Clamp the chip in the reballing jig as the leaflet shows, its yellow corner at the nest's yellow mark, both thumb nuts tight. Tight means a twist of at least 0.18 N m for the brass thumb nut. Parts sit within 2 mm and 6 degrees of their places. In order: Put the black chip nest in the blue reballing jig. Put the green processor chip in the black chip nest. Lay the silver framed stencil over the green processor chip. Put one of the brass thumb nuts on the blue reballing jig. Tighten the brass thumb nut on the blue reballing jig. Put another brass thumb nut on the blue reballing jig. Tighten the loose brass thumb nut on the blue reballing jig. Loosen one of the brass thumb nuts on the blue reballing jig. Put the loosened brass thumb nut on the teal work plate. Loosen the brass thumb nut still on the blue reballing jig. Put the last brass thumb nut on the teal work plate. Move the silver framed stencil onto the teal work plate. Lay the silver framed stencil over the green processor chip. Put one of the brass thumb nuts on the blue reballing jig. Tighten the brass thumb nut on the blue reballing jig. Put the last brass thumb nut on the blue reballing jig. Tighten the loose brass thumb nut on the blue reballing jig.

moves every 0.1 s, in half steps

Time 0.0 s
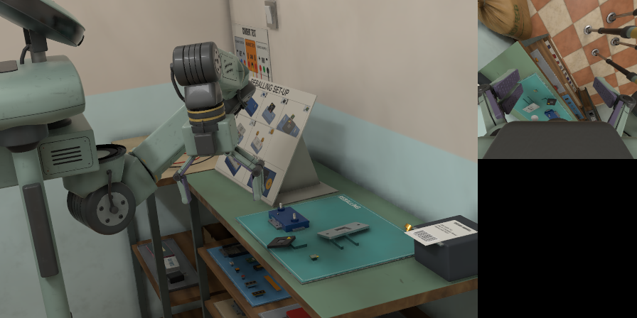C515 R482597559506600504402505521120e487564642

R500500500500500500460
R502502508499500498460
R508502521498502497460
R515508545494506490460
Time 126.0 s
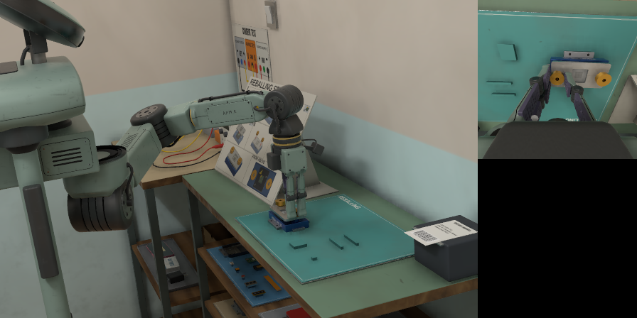C515 R516637648500600500457500590024e438591690

R500500500500434500500
R500500500500474500500
hold
hold
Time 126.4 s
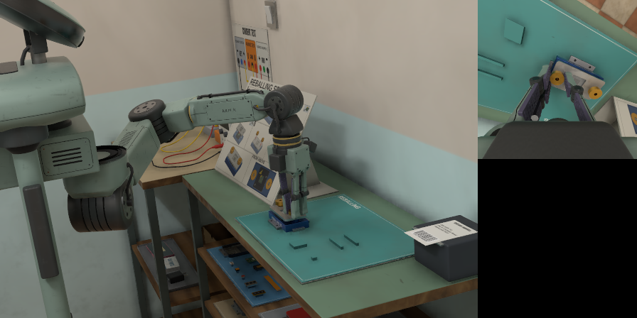C515 R516637648500600500433500574024e437589690

R500500500500454500500
R500500500500406500500e492472495
R500500500500386500500
R500500500500386500500e489458490
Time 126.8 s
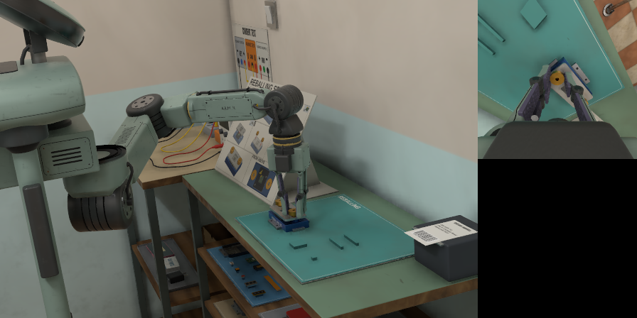C515 R516637648500600500404500529024e436584689

R500500500500388500500
R498500501500388500500
R498500501500384500500e498490497
R498500501501386502500
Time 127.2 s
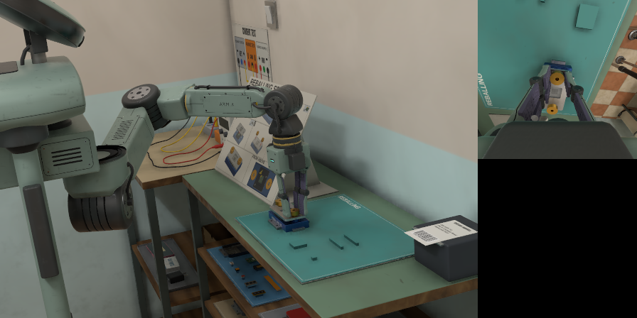C515 R516637648500600500410500457024e435579688

R498500501501388502500e501504502
R498500501500386500500
R498500501500388500500e501506502
R498500501500386500500
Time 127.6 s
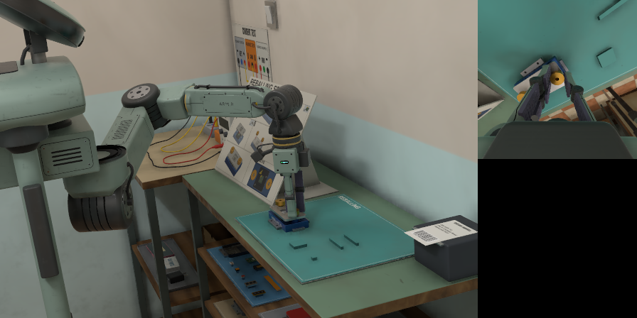C515 R516637648501600500483500402024e435579688

R498500501501388502500e502498499
R498500501498386501500e503506501
R498500501498388501500
R498500501500386500500e501504502
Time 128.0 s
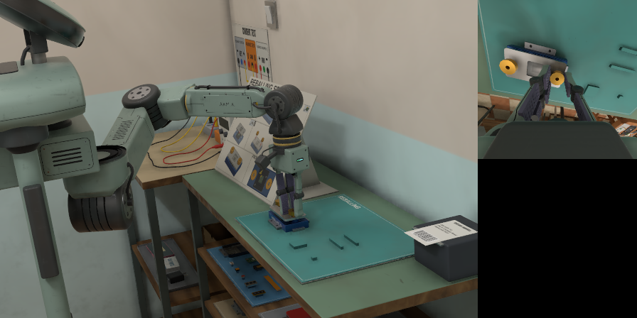C515 R517637648500600500561500421024e435578687

R498500501500388500500
R500500500500388500500e503502501
R500500500500386500500e500500500
R500500500500384500500e499496498
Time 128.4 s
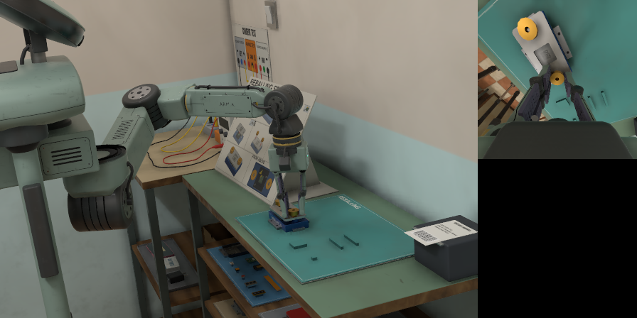C515 R516637648500600500600500492024e435578688

R500500500500386500500e501506502
R500500500500396500510
R500500500500434500508
R500500500499474498500
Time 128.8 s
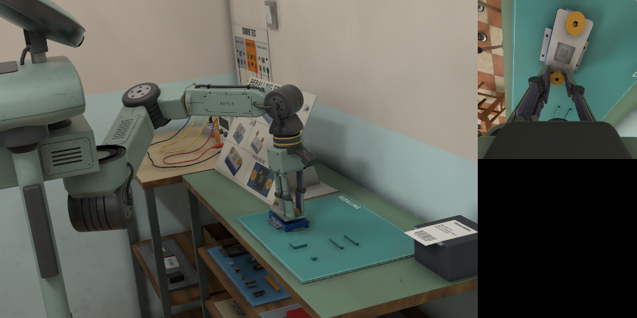C515 R516637648500600501581500558030e435578687

hold
R500500500500508500500
R500500500500548500500
R500500500500592500500e505528509
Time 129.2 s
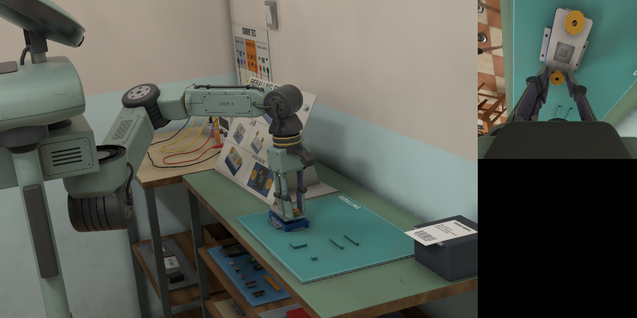C515 R516637648500600500588500548032e435579688

R500500500500610500500
R500498500501616502500
R502500499501616502500e511534507
R502502499500616500500
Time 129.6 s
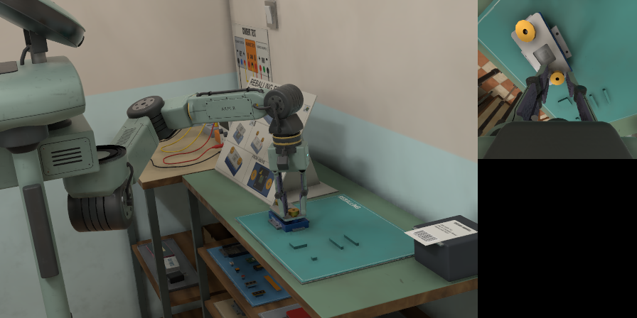C515 R516636648500600500594500466032e437587690

R499500498500614500500e508530505
R499500498500614500500e507522503
R500500500500616500500e502498499
R500500500500616500500e502496499
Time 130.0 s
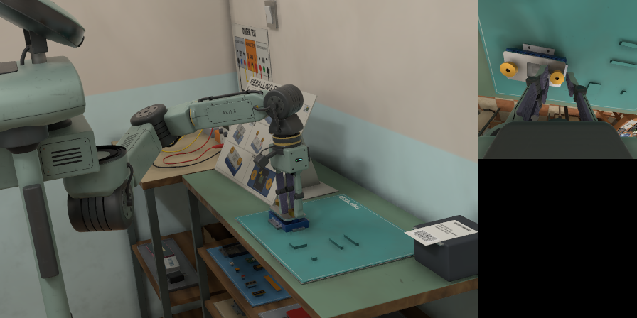C515 R516637648500600500547500412032e438591690

R498500501500616500500
R500502500500616500500e502498499
R500502500502616499500e496486498
R500498500502616499500
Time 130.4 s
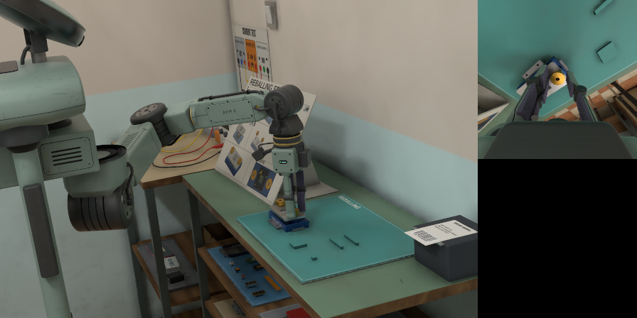C515 R516637648500600500453500412032e438591690

R500498500500614500500e497494499
R500500500500614500500e499492498
R498500501500614500500e500502500
R500502500500614500500e499494498
